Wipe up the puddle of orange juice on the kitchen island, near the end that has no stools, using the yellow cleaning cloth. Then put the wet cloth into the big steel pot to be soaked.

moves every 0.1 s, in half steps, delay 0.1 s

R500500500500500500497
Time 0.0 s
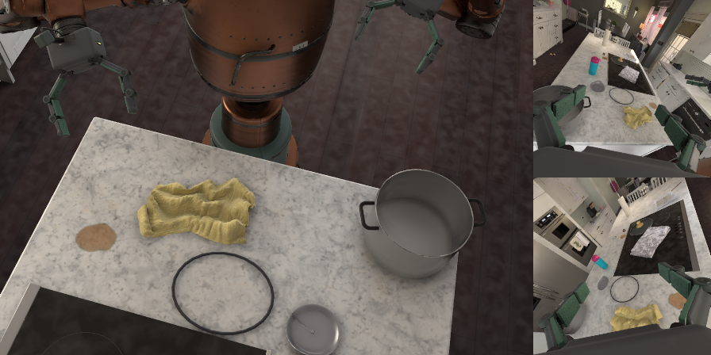C559 R430730413531545416407533483138e359755514 L576721458453536420412485545138e658764536

R508508498
R521522496500500500490
R540546491501498503500
R560568488502498504489
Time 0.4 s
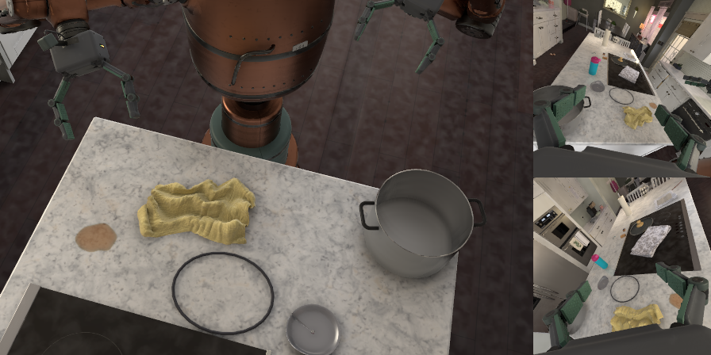C559 R432732412531545416407533483128e359755513 L576721458453536420412486545138e658764536

R574584485502498504500
R582594483502498504489
R586600483502498504500e503466458
R586602483504496505491e506458446
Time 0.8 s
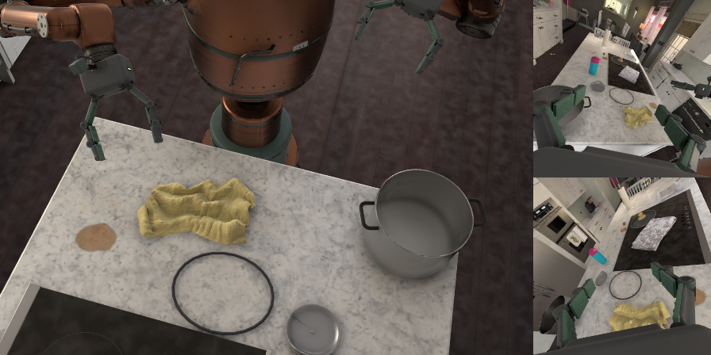C559 R444747409531547417407531483114e359753510 L576721458453536420412486545138e658764536

R584604486506496506500e508452435
R581606491508494507493
R576610500510492510500
R569614508513490514496
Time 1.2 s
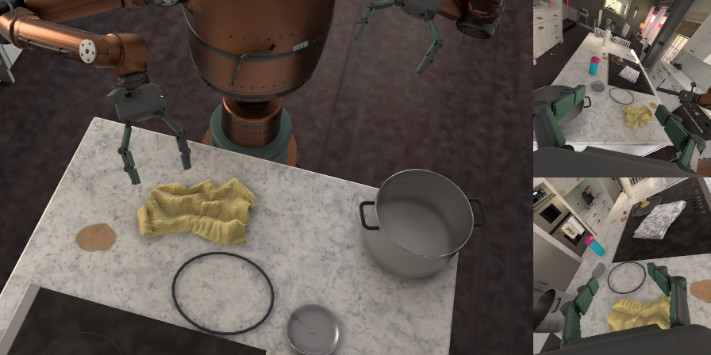C559 R459765407531550419406528482103e361746499 L576721458453536420412486545138e658764536

R562618517516488521500
R553620528518486524500
R542618538521482528500
R532616549524482530500
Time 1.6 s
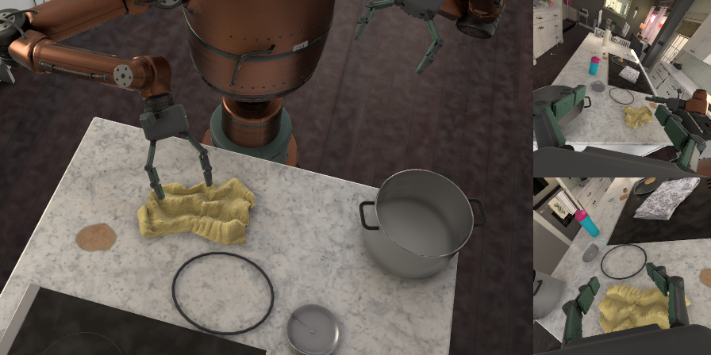C559 R469785410529561426404518477101e366749486 L576721458453536420412486545138e658763536

R523608552526482531500
R516600553524482530500
R511580545522484526500
R505560535517488519500
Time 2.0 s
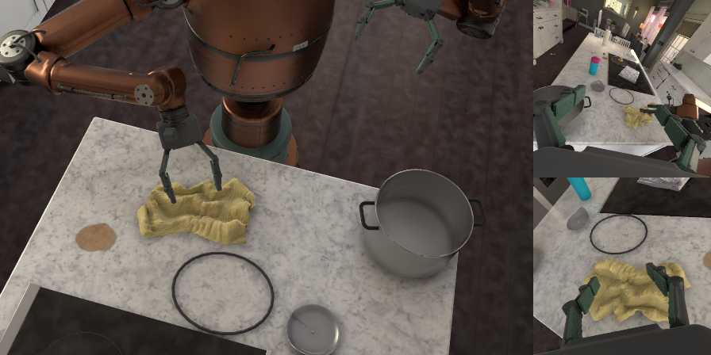C559 R473804418524575438405505469101e372758478 L576721458453536420412486545138e658764536

R503536523511492513500
R502518513506496506500
hold
hold
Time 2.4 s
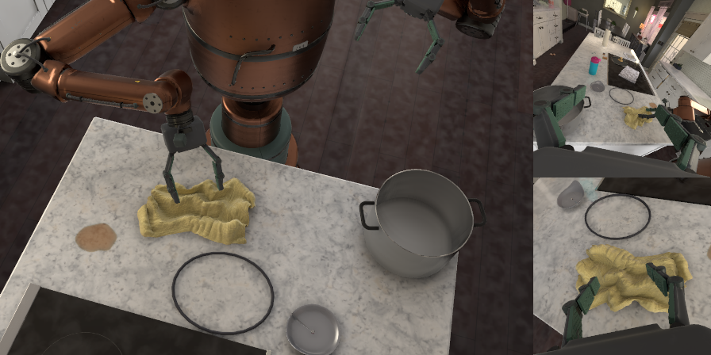C559 R474810422521580444406500465101e374762476 L576721458453536420412485545138e658764536

R500500500
hold
R500504500
R501516498
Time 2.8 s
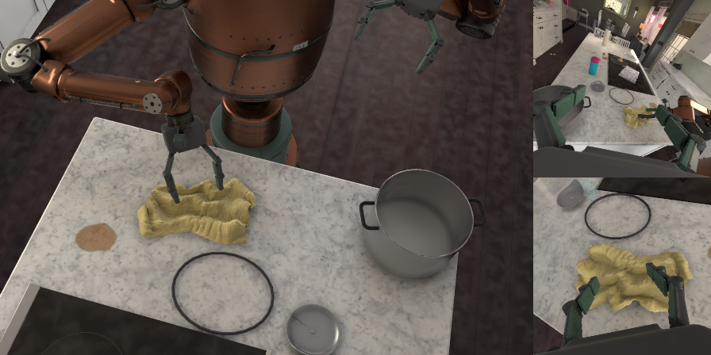C559 R474810422521580444406500465101e374762476 L576721458453536420412485545138e658764536

R500534496e502510504
R502554492e505524507
R502566489
R503560490
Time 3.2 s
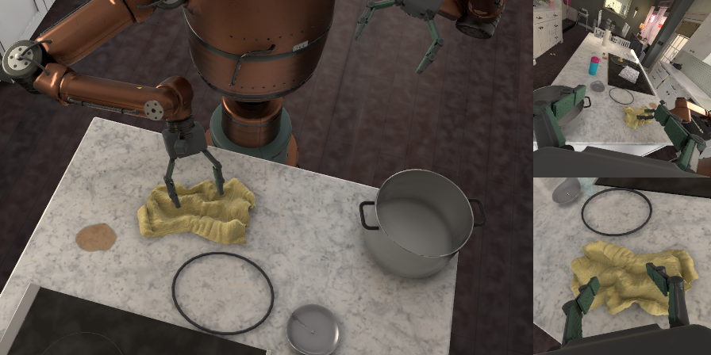C559 R474817421521580444406500465100e375764476 L576721458453536420412485545138e658764536

R501546494
R502526497
R500512500
R500502500500500500497
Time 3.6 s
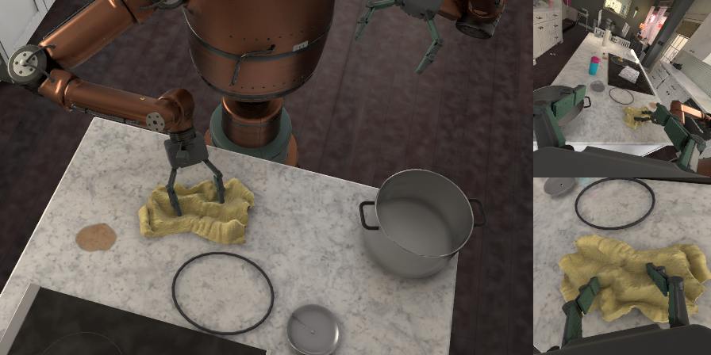C559 R474824420521580444407500465101e376769478 L576721458453536420412485545138e658764536

hold
R500500500500500500490
R500500500500500500505
R500500500500500500505
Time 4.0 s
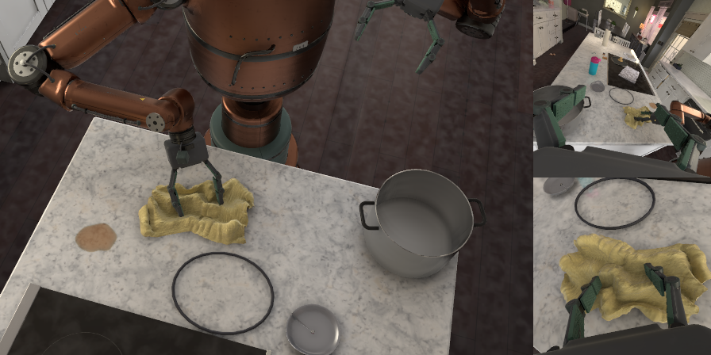C559 R474824420521580444407500464091e376769478 L576721458453536420412485545138e658764536

hold
hold
hold
hold
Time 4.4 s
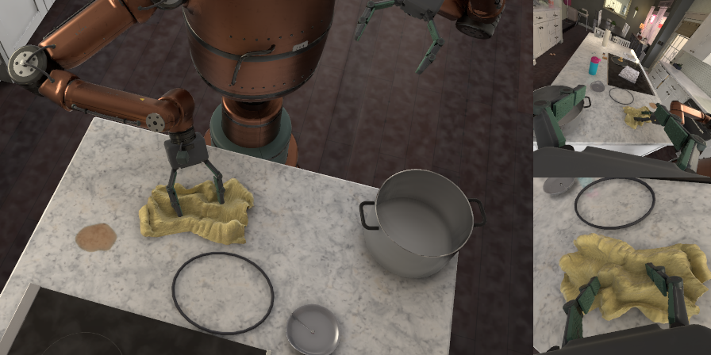C559 R474824420521580444407500464099e376769478 L576721458453536420412485545138e658764536

R500500500
R500502500500500500490
R500504500500500500490
R499506502500500500490
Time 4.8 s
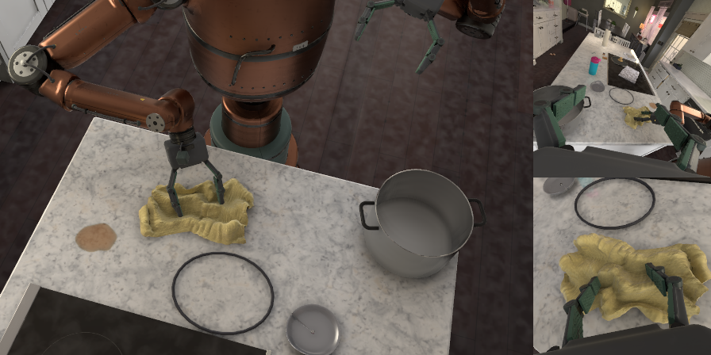C559 R474824420521580444407500464096e376769478 L576721458453536420412485545138e658764536

R499508502500500500490
R497508501500500500490 L500500500
R497506501502500501490
R497508501502500501490
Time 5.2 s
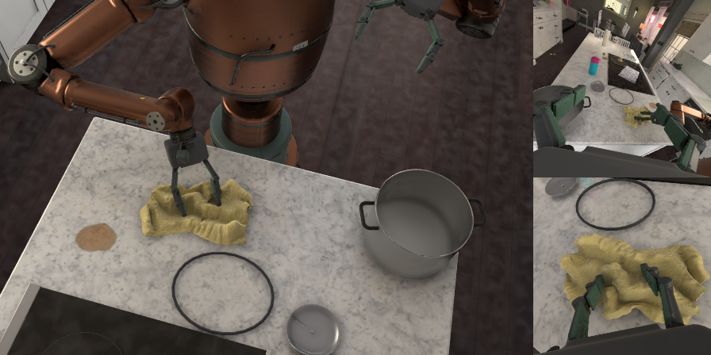C559 R474824420521580444407500464077e376769478 L576721458453536420412485545138e658764536

R499506502502500501490
R499506502502500501490
R499508502503500499490
R498506499503500499490
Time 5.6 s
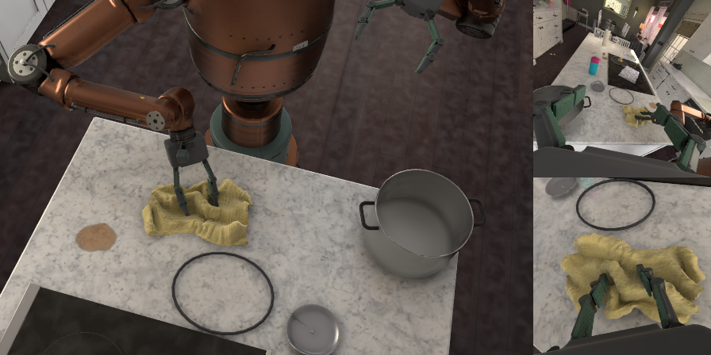C559 R474823420521580444407500464063e375769478 L576721458452536420412485545138e658764536

R497506501502500501490
R499506502502500501490
R501506503502500501490
R499506502503502499490
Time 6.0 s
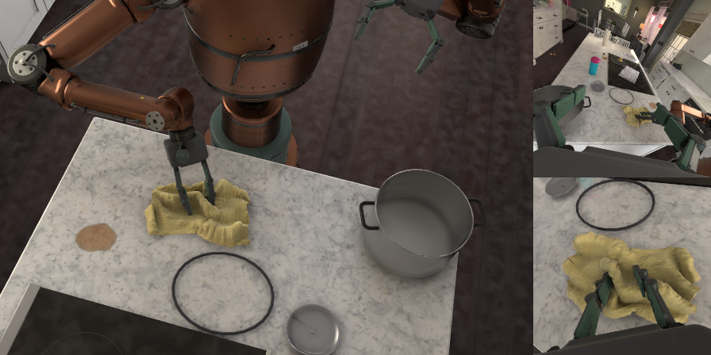C559 R474823420521580444407500464045e375768478 L576721458453536420412485545138e658764536

R499506502503500499490
R500504500502500501490
R500504500500500500490
R500504500500500500490
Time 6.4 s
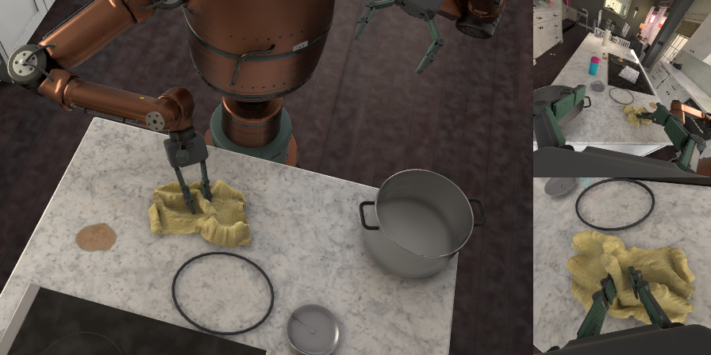C559 R474823420521580444407500464027e376768478 L576721458453536420412485545138e658764536

R499504502501500498490
R499504502502500501490
R499504502502500501492
R500504500500500500494
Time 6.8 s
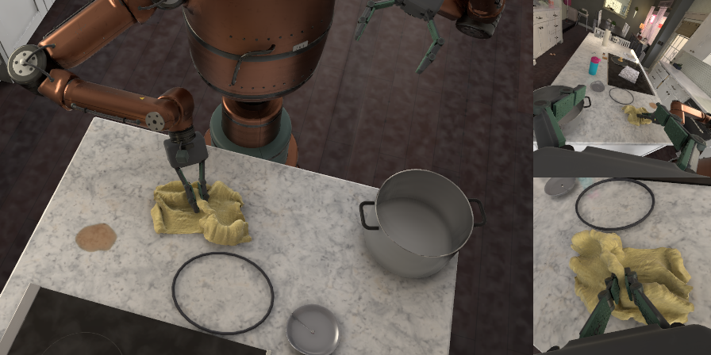C559 R474824420521580444407500464011e375769478 L576721458453536420412485545138e658764536

R500504500500500500495
hold
R499504502
hold
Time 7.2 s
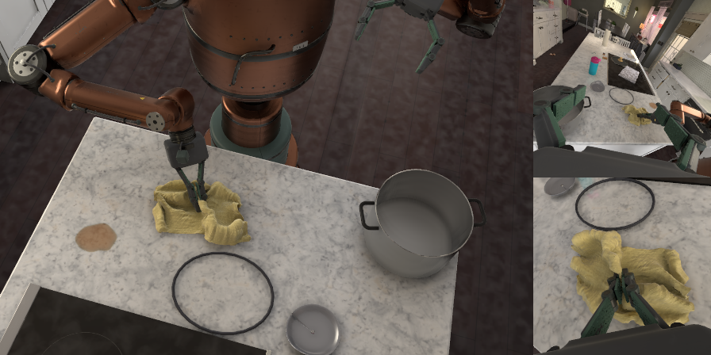C559 R474824420521580444407500464002e376769478 L576721458453536420412485545138e658764536

hold
hold
hold
hold
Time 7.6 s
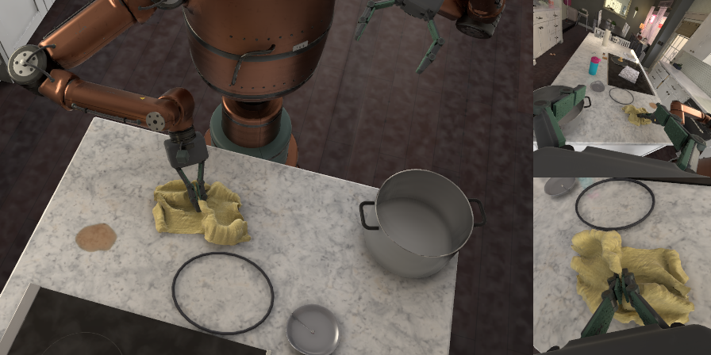C559 R474824420521580444407500464002e376769478 L576721458453536420412485545138e658764536

hold
hold
hold
hold
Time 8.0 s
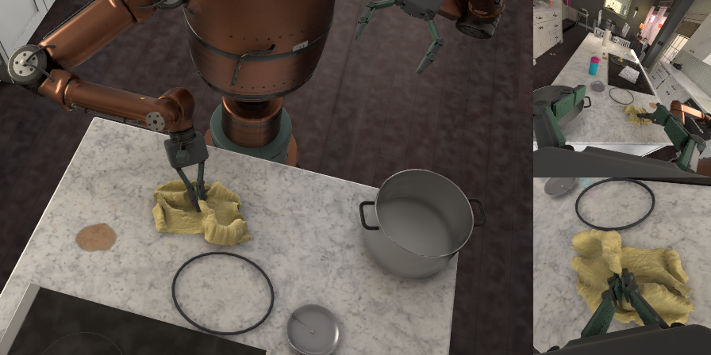C559 R474824420521580444407500464002e376769478 L576721458453536420412485545138e658764536

hold
R499506502
hold
R499504502
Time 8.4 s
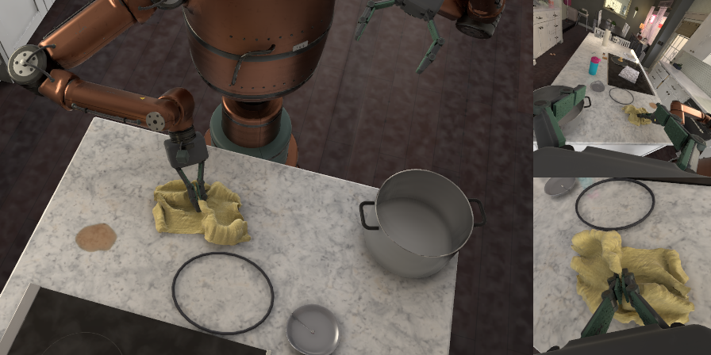C559 R474824420521580444407500464002e376769478 L576721458453536420412485545138e658764536

hold
hold
hold
hold
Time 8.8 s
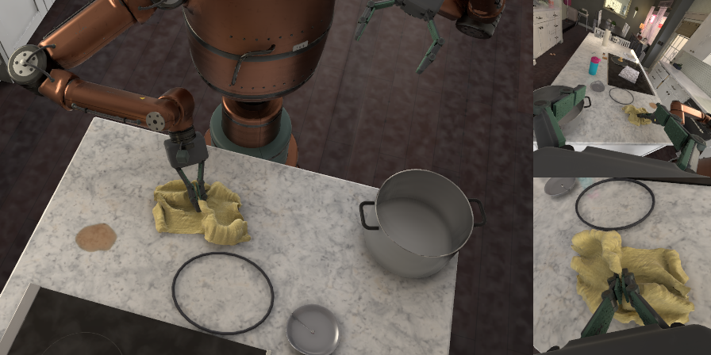C559 R474824420521580444407500464002e376769478 L576721458453536420412485545138e658764536

hold
hold
hold
hold
